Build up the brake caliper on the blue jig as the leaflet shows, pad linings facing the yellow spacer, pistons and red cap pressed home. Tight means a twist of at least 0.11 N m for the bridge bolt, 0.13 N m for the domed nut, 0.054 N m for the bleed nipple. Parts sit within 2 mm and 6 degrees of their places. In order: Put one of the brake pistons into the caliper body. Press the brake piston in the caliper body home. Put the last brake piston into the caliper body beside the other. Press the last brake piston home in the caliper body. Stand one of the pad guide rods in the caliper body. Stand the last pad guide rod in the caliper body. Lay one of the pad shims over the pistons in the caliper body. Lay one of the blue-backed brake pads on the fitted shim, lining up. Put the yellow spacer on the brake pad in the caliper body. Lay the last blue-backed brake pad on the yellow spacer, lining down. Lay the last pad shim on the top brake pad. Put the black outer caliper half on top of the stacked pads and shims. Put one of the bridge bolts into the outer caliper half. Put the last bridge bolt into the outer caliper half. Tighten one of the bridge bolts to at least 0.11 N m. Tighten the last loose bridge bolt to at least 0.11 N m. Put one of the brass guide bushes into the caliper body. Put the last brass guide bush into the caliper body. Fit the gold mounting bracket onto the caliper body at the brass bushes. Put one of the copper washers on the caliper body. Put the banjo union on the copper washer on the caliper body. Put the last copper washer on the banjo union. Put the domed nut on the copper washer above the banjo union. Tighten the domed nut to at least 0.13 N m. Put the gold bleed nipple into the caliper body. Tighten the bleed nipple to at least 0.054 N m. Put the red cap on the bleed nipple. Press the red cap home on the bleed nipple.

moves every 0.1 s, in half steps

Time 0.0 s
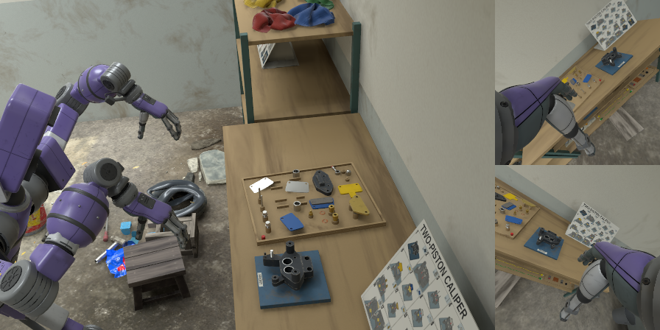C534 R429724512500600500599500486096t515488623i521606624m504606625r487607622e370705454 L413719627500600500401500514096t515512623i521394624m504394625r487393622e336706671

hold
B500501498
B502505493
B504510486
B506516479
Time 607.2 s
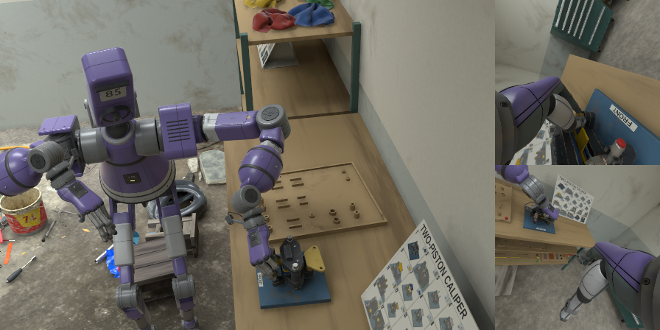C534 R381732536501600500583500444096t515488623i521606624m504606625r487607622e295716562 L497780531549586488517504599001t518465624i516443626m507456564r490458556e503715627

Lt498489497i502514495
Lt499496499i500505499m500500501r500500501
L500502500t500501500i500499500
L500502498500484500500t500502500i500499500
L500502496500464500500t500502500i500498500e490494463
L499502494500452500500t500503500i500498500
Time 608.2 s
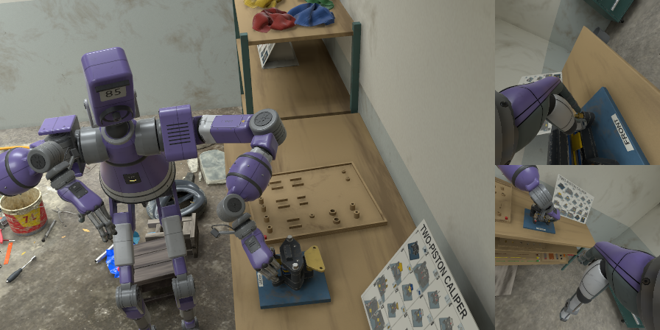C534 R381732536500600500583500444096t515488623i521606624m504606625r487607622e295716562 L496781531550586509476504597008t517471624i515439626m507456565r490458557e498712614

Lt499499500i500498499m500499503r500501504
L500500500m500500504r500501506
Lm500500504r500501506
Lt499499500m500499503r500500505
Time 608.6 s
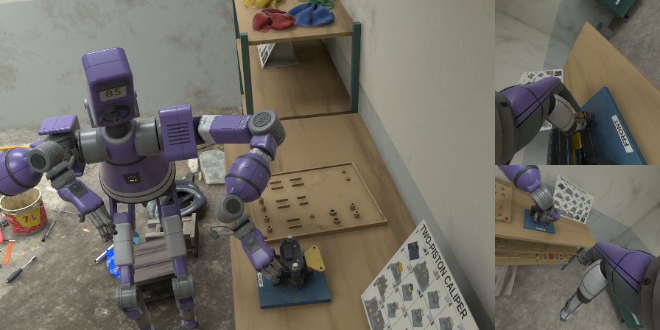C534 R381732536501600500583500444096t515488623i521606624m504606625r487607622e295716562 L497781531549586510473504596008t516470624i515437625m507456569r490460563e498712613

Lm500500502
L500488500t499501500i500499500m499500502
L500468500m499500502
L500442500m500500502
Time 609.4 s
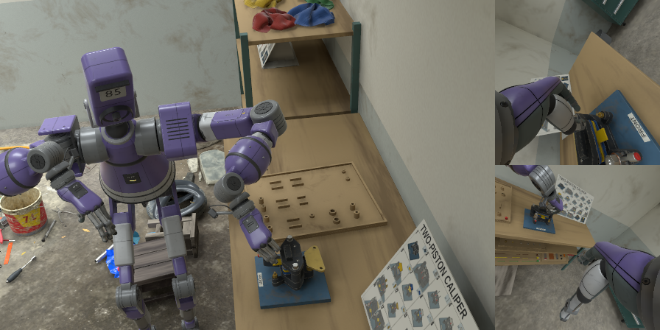C534 R381732536501600500583500444096t515488623i521606624m504606625r487607622e295716562 L496764534550587506482504598010t515471624i515435625m506456573r490459566e500708622

L495500563501548506500
L494516571501554506500
L495524577501560508500
L495524577501562508500
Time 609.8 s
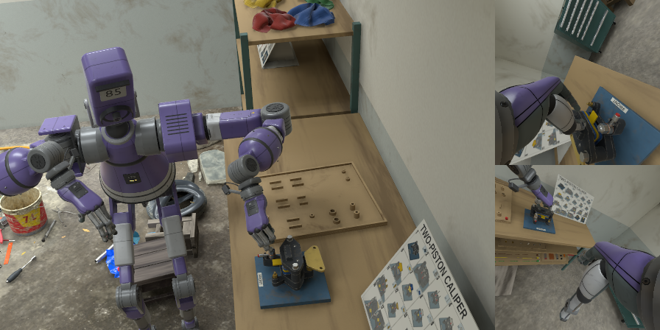C534 R381732536501600500583500444096t515488623i521606624m504606625r487607622e295716562 L495765547545589488519504598010t515471624i515435625m506456574r490460566e506724646

L495524579503562508500e484606605
L497524577503562506500
L499526579505564505500
L497524577505564505500
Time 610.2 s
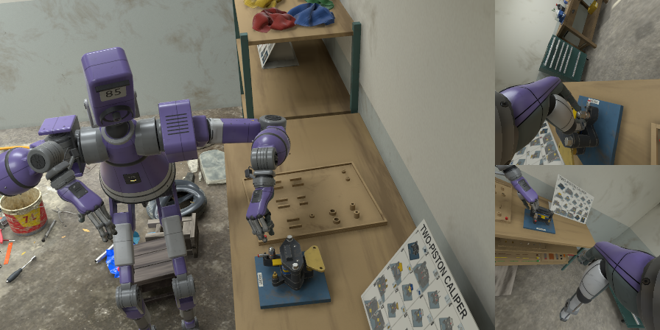C534 R381732536501600500583500444096t515488623i521606624m504606625r487607622e295716562 L493770563531590471560505580010t515471624i515435625m506456574r490460566e501744665

L497524577507564505500
L497522577507562505500
L499522575509562505500
L498526569508558503500
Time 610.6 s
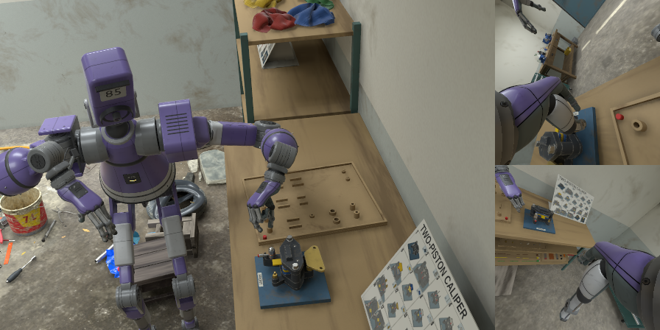C534 R381732536501600500583500444096t515488623i521606624m504606625r487607622e295716562 L492775578514592464588505546010t515471624i515435625m506456574r490459566e496752672

L499532559508548503500
L499536542506534501500
L501542526506520501500
L501538512504510500500
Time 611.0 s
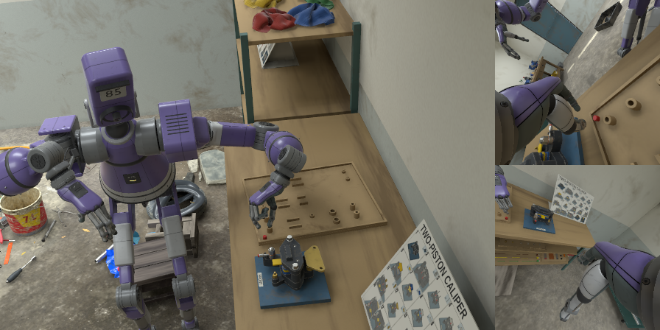C534 R381732536501600500583500444096t515488623i521606624m504606625r487607622e295716562 L491782587503593464597505522010t515471624i515435625m506456574r490460566e495754674

L500524504
L500510500
hold
hold
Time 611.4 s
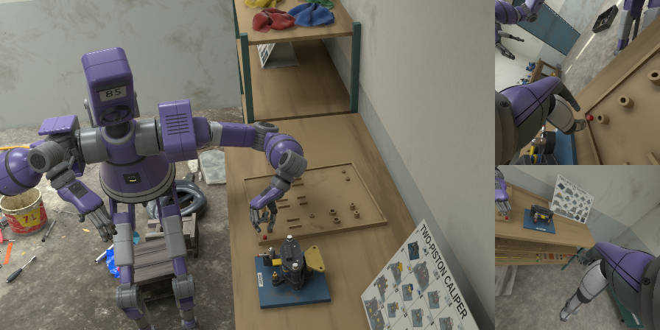C534 R381732536501600500583500444096t515488623i521606624m504606625r487607622e295716562 L491786588503594465598504521010t515471624i515435625m506456574r490460566e495755674

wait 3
L500502500
L500504500
L502514498e502494500
L503526494502500502500
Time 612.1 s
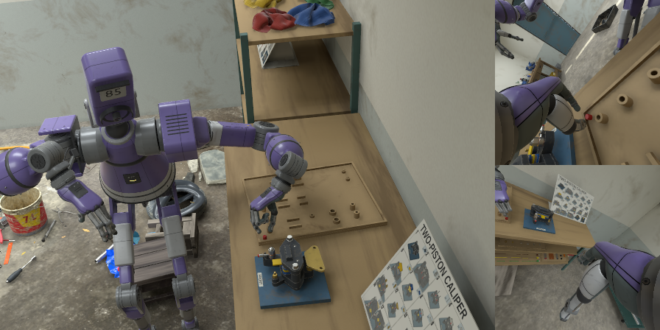C534 R381732536501600500583500444096t515488623i521606624m504606625r487607622e295716562 L491787587503594465598505521010t515471624i515435625m506456574r490460566e495754674

L505530495
L506524499
L509512505
L513506507
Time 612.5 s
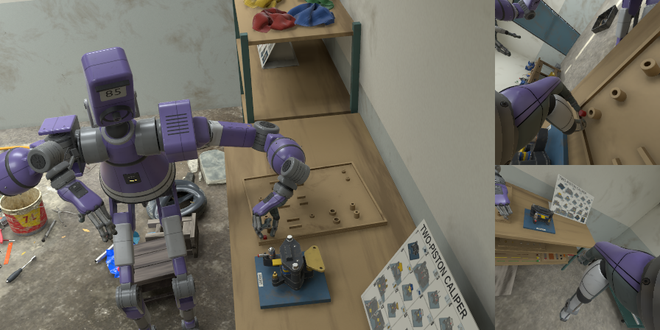C534 R381732536501600500583500444096t515488623i521606624m504606625r487607622e295716562 L493792588502594466598505521010t515471624i515435625m506456574r490460566e495754674

L515502506
L513500507
L504498504
L498498498
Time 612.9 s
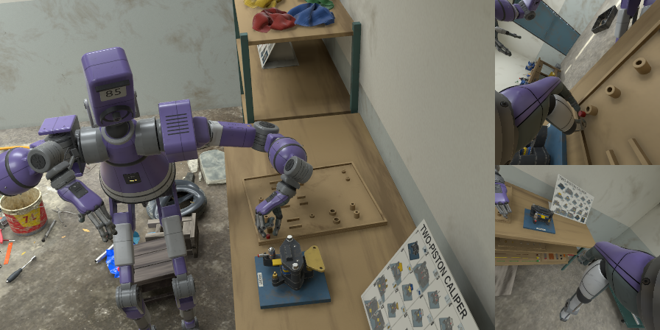C534 R381732536501600500583500444096t515488623i521606624m504606625r487607622e295716562 L495792589502594466598505521010t515471624i515435625m506456574r490460566e495755674

L496498496
hold
L498500498
hold
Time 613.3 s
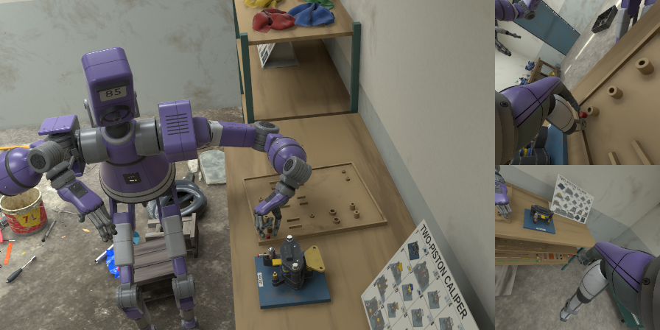C534 R381732536501600500583500444096t515488623i521606624m504606625r487607622e295716562 L494791588502594466598505521010t515471624i515435625m506456574r490460566e495754674

hold
hold
L498506502
L496512504
L496510504
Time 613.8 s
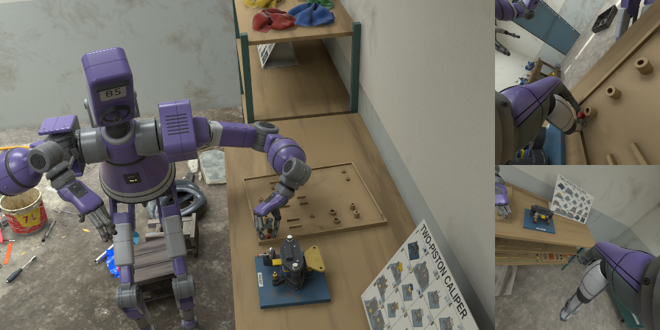C534 R381732536501600500583500444096t515488623i521606624m504606625r487607622e295716562 L493793588502594466598505521010t515471624i515435625m506456574r490459566e494755674

hold
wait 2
L500502500t501496500i500504500
hold
Li500504500
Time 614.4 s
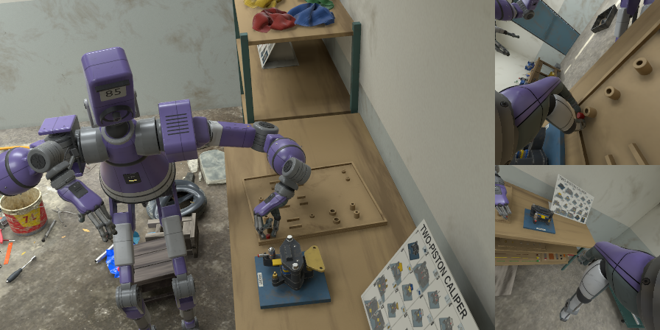C534 R381732536501600500583500444096t515488623i521606624m504606625r487607622e295716562 L493793589503594466598505521008t514470624i516439625m506456574r490460566e494755675

Lt500495500i500504500
Li500504500
Lt501495500i501504500
Lt501494500i500505500
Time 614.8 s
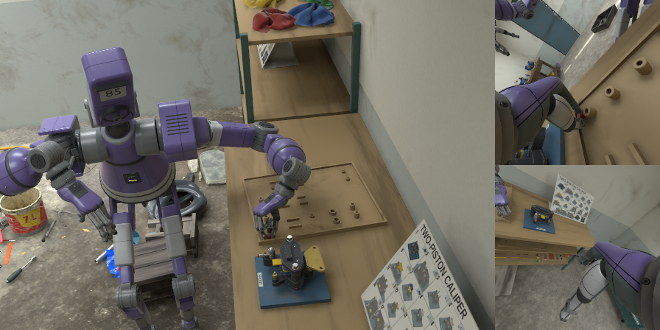C534 R381732536501600500583500444096t515488623i521606624m504606625r487607622e295716562 L493793589503594466598505521004t514468625i516442626m506456574r490460566e494755675

Lt501497500i500502500
Lt501494498i500504498
Lt502490496i502508496m500500497r500500497
L500498500
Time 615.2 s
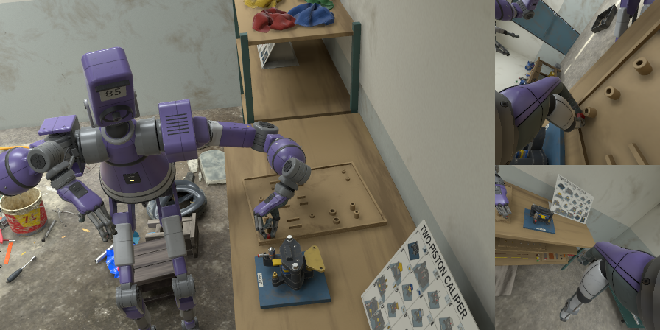C534 R381732536501600500583500444096t515488623i521606624m504606625r487607622e295716562 L493793589503594466598505521002t514466624i516444625m506456572r490459564e494755675

L500490500t502489497i501508498m500500497r500500497
L500480500t501492498i500507498m500500497r500500497
L500474498t501495499i500505499m500500497
L500478498t501496499m500500497r500500497
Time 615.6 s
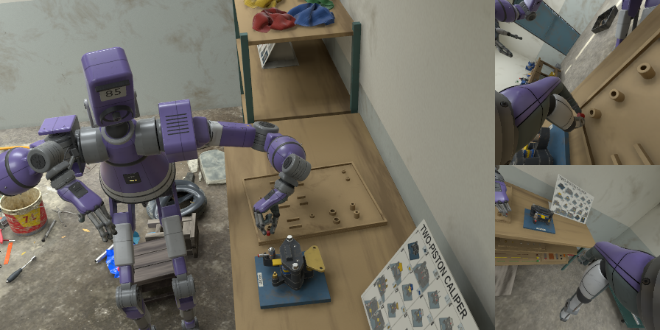C534 R381732536501600500583500444096t515488623i521606624m504606625r487607622e295716562 L493789589502594466598505521002t514466624i516443626m506456569r490459561e495755674

L500488500r500499498
L500494500r500499499
hold
hold
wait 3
